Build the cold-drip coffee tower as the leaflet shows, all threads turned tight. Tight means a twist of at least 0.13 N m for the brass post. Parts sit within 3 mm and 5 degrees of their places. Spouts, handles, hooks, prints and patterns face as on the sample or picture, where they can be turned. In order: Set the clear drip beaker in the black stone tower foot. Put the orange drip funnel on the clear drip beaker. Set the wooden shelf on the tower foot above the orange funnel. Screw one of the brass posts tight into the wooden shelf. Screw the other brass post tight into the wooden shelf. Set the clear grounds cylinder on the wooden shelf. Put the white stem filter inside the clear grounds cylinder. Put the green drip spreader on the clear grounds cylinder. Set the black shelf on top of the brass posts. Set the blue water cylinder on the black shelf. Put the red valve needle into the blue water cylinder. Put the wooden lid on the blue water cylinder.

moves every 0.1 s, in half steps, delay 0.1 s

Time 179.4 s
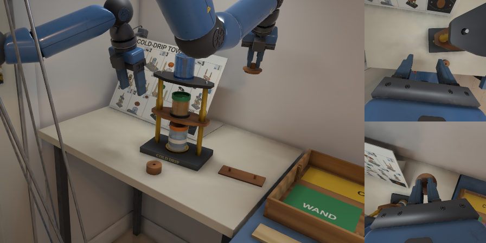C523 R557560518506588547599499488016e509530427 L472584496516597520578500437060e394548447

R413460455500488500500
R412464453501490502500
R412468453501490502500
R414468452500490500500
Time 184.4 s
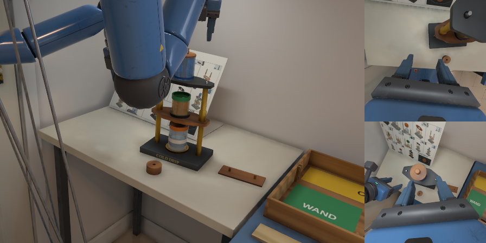C523 R516539479504584554600498496069e487546398 L469584492517597519576500435060e391548445

R542498447502518499500
R529498463502512499500
R518498478502508499500
hold
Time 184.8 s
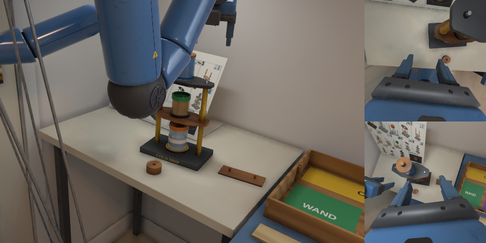C523 R523538471510583555599498486070e486547394 L469583492517597520576500435060e391548445

R502500499
hold
hold
hold
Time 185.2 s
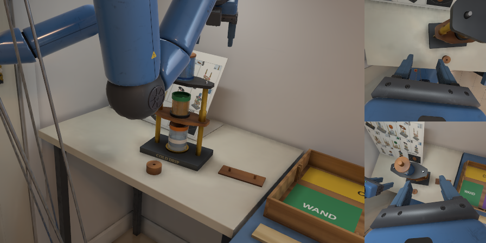C523 R523538470510583555599497485070e485547393 L469584492517597519576500435060e391548445

hold
L499500498
hold
hold
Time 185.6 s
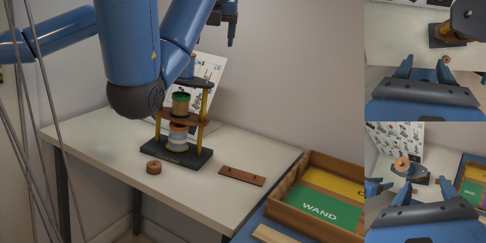C523 R523538470510583555599497485070e485547393 L469584492517597519576500435060e391548444

hold
hold
hold
hold
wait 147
done
